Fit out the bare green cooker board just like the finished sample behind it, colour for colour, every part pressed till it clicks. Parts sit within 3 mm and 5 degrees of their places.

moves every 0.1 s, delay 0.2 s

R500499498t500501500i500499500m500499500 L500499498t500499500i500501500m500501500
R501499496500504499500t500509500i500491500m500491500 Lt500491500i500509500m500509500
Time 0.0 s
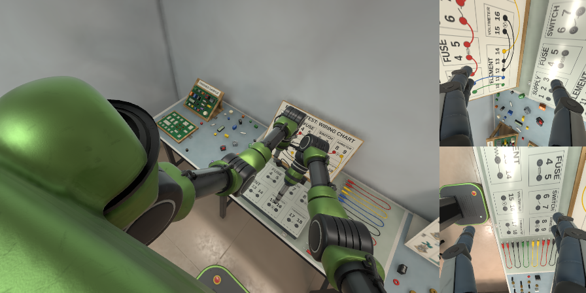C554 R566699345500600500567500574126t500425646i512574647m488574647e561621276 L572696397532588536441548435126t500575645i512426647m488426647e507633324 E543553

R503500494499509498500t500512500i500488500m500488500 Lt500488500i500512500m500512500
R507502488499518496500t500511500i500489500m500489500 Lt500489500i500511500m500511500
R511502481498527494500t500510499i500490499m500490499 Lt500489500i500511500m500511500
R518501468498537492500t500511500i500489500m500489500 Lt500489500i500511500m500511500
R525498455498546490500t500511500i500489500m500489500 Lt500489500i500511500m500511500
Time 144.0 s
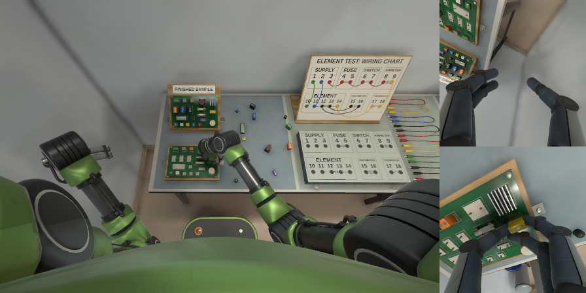C566 R486714333501600498595499467004t500489641i512524647m488497638e549654256 L392663314502591542408518466048t500533645i512468647m488468647e450654237 E500565

hold
R503505499499500500500t500512495i500483496m500499500
R501501499500500500500t500501500i500499500m500499500
R501500500t500499500i500501500m500502500
R501499500t500497500i500502500m500503500
R501498499500500500500t500497500i500503500m500505501
R501496499t500492501i500505499m500516504
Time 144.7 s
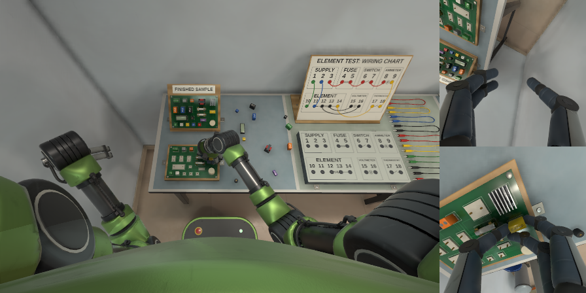C566 R486714332501600498595498468006t500488642i512526647m488497638e549654255 L392663314502591542408518466048t500533645i512468647m488468647e450654236 E500565

R501491499t500488502m500525507
R502486500t500490503i500500499m500523507
R507480504500501501500i500496500m500514505
R515477510500503502500m500506502
R528480520500505502500t500499501m500502501
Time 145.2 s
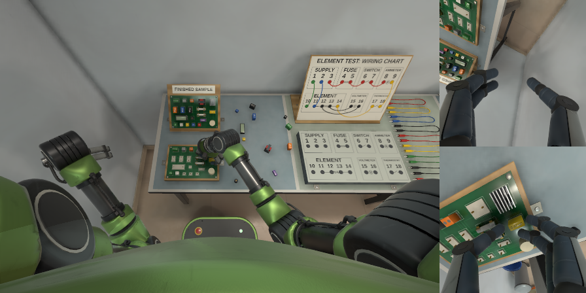C566 R486711332501600498595498468030t500477644i512530646m488519644e549654255 L392663314502591542408518466048t500533645i512468647m488468647e450654236 E500565

R540488529500506501500
R548497535500506500500t500499500
R552504536501506498500m500501500
R552510536501505497500
R550513535502504496500
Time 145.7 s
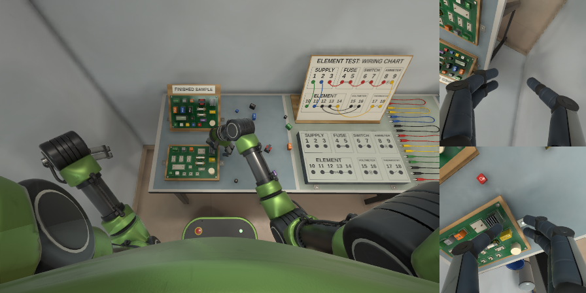C566 R499704343499600498592500461034t500474645i512526647m488525646e549654257 L392663314502591542408518466048t500533645i512468647m488468647e450654236 E500565

R544514531502504496500
R536512525501503496500
R526509517501502497500
R517506511
R509504505
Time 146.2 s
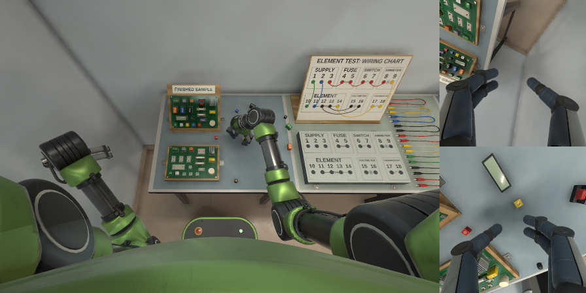C566 R520710358503600499589497455035t500473645i512526647m488525646e550653265 L392663314502591542408518466048t500533645i512468647m488468647e450654236 E500565

hold
hold
hold
hold
hold
R500499499
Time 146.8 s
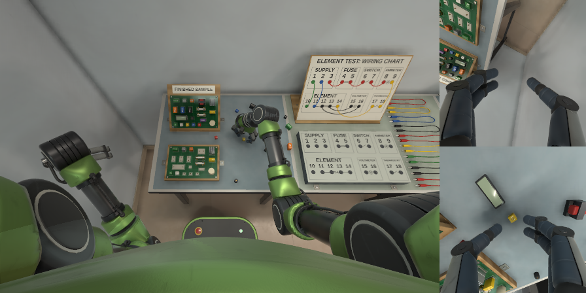C566 R524712361505600500589496454035t500473645i512526647m488525646e550652267 L392663314502591542408518466048t500533645i512468647m488468647e450654236 E500565

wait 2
R500507499t500504500i500495500m500496500
R500515498
R500519498t500504500i500495500m500496500
R501516499t500504500i500495500m500496500
R501510499t500504500i500495500m500496500
Rt500504500i500495500m500496500
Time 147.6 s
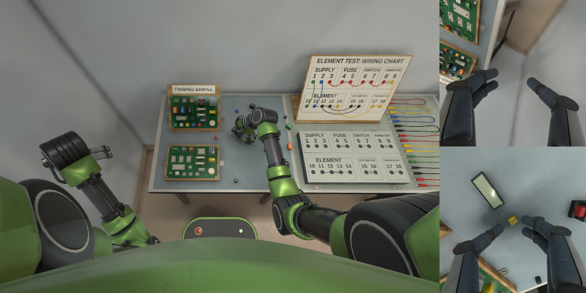C566 R524716361505600500589496454027t500477645i512521647m488522646e550652268 L392663314502591542408518466048t500533645i512468647m488468647e450654236 E500565

R500501499t500504500i500495500m500496500
Rt500504500i500495500m500496500
Rt500504500i500495500m500496500
Rt500504500i500495500m500496500
Rt500504500i500495500m500496500
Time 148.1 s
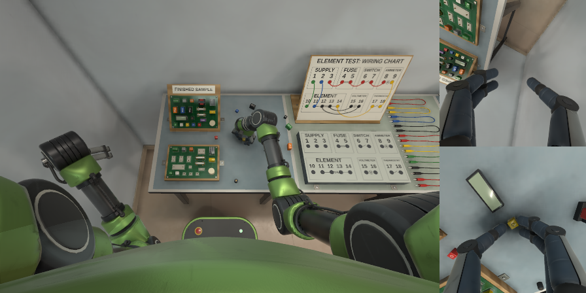C566 R524719361505600500589496454016t500482645i512515647m488517646e550652268 L392663314502591542408518466048t500533645i512468647m488468647e450654236 E500565

R501499499t500504500i500495500m500496500
R501494499t500499500i500500499m500496500
R500487498t500499500i500500499m500495500
R492479493499495499500
R482474485499487498500m500495500
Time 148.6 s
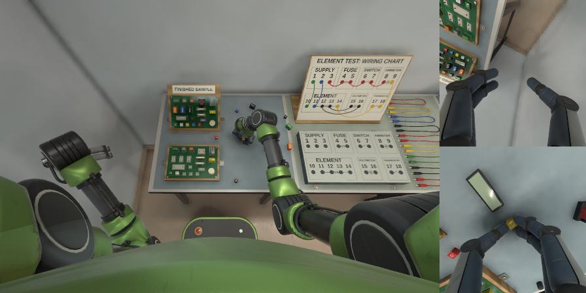C566 R524718361505600500589496454009t500485646i512511648m488511646e550652268 L392663314502591542408518466048t500533645i512468647m488468647e450654236 E500565

R468473475498477497500t500501500m500498500
R457476466497469496500t500508497i500494498m500496498
R449481460496464496500t500515494i500489496m500492496
R445485457496461496500t500519491i500485493m500488493
R443489456497460498500t500515493i500484493m500490495
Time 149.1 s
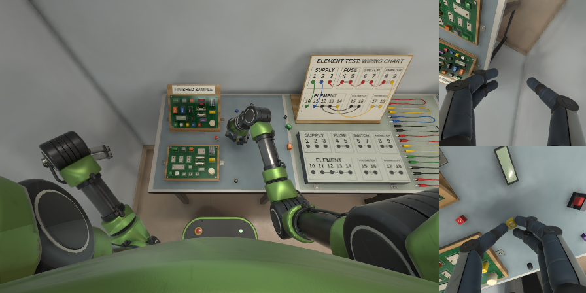C566 R515708353509600500597492477007t500485645i512511647m488506646e548653265 L392663314502591542408518466048t500533645i512468647m488468647e450654236 E500565

R441493457497459499500i500481491
R440498458498459501500i500480491
R439502460499459502500t500512495
R438506461500459503500
R440510464501460504500
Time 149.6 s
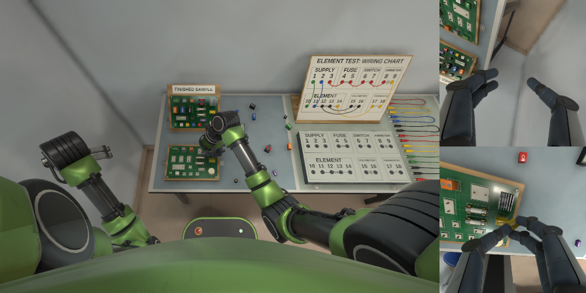C566 R489703334512599503591487539000t500490643i512513647m488498642e543652265 L392663314502591542408518466048t500533645i512468647m488468647e450654236 E500565

R447513469501465504500
R457515475501471504500
R470512483501480504500
R481509489501487503500
R491505494501493502500
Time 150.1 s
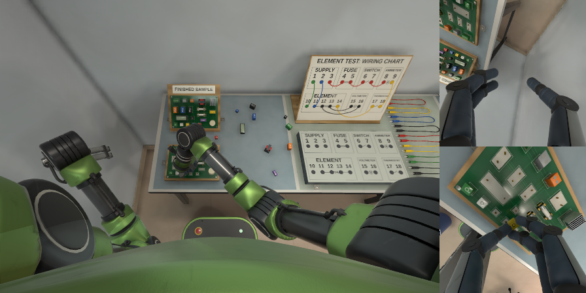C566 R464708319504599510555489583000t500490643i512512647m488498642e533650267 L392663314502591542408518466048t500533645i512468647m488468647e450654236 E500565

Rt500511495i500479490
hold
hold
hold
hold
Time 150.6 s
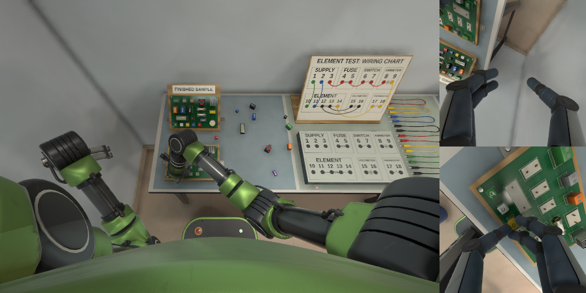C566 R459711316500599511545490589000t500490643i512512647m488498642e531650268 L392663314502591542408518466048t500533645i512468647m488468647e450654236 E500565

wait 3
R501501499501502500500
R501503498502503500500
R501505498502502499500
R501506498
R501504499501500500500
Rt500510496i500478489
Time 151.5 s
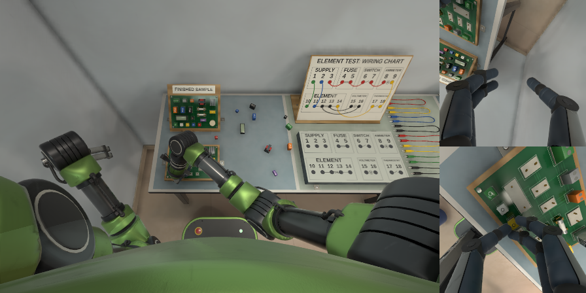C566 R459712316501599513547488587000t500490643i512512647m488498642e531650267 L392663314502591542408518466048t500533645i512468647m488468647e450654236 E500565

R501500499
hold
hold
R501502499t500519490i500473485m500490495
R501504499t500523488i500470483m500488493
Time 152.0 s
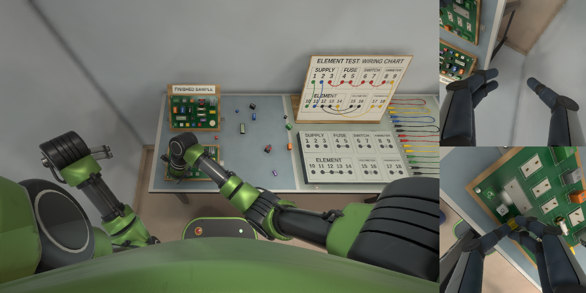C566 R459713316501599514547487587000t500489644i512512647m488498642e531650267 L392663314502591542408518466048t500533645i512468647m488468647e450654236 E500565

R501504499m500488493
R500503499i500470482
R501504499i500469482
R501506500
R501508499
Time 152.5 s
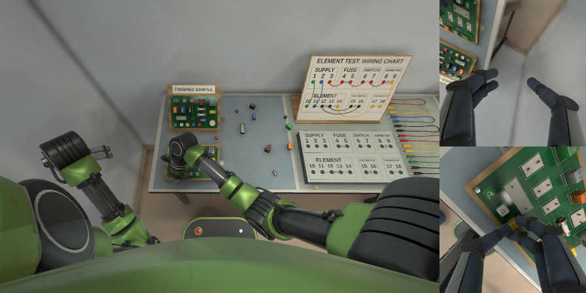C566 R458714316501599514547487587000t500490643i512512646m488495641e531650267 L392663314502591542408518466048t500533645i512468647m488468647e450654236 E500565

R501509499
hold
R502508499t500525485i500474487
hold
hold
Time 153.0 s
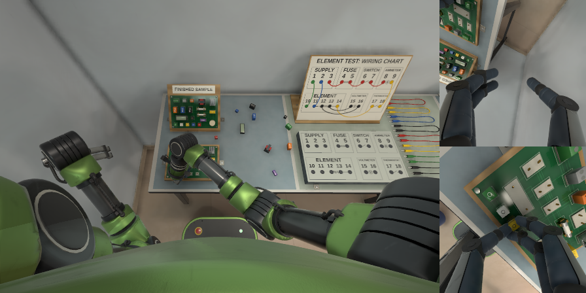C566 R458715316500599514547487587000t500491643i512512646m488495641e531650267 L392663314502591542408518466048t500533645i512468647m488468647e449654237 E500565

R502507500
R502506500t500518491i500478491m500492496
R502503500t500506498i500492498m500497499
R501499499500500500500t500499500i500501500m500501500
R501499499t500498500i500502500m500502500
R501499499t500497500i500503500m500503500
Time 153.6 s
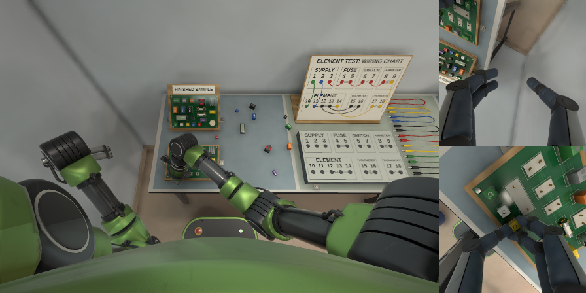C566 R458715316500599514547487587000t500491642i512513647m488496641e531650267 L392663314502591542408518466048t500533645i512468647m488468647e450654237 E500565

R501498500t500497500i500503500m500504500
R501495499t500486502i500512500m500522504
R500489499t500478503i500517500m500529505
R502483500501499500500t500482502m500531504
R508475502504494501500t500489501i500509499
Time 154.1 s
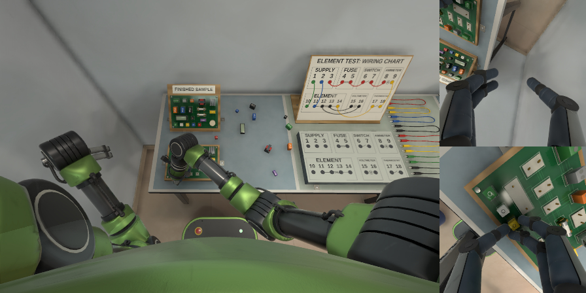C566 R459714316501599514547487587007t500485643i512519647m488502642e532650266 L392663314502591542408518466048t500533645i512468647m488468647e450654236 E500565

R518469506510486501500t500496500m500511501
R534468512518473500500t500498500
R550472519525462499500
R561478523529456496500
R566483524530454492500
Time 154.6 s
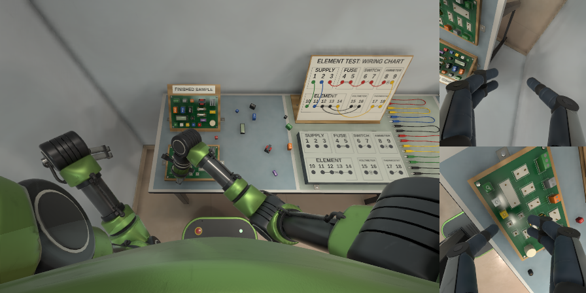C566 R464703318496597525533477592048t500467645i512533646m488532646e537652263 L392663314502591542408518466048t500533645i512468647m488468647e450654236 E500565

R567488524529454488500
R567491524526455485500
R567493523523456482500
R567495522520456479500
R566497521517456476500
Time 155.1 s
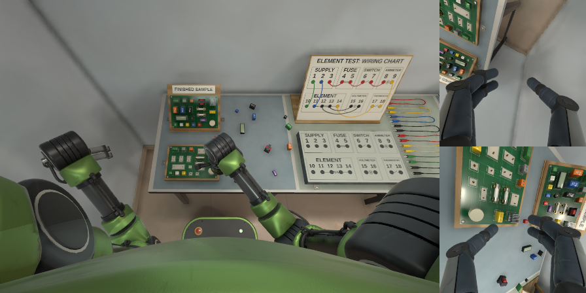C566 R492695331475580555466440572049t500467645i512533646m488532647e553655247 L392663314502591542408518466048t500533645i512468647m488468647e449654236 E500565

R566498521514456473500
R567500520511456471500
R567503519507456468500
R567506518503455466500
R567509518499455465500
